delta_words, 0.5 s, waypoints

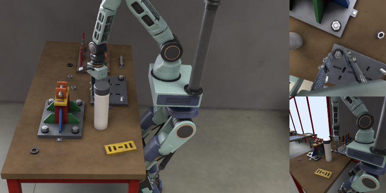R -152 1036 1494, 0 100 0, -68 0 73, 44. Base. Camera 1839, 6 56 82, 99 -10 0

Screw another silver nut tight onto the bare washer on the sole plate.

R right 0 ccw 61 B500500500
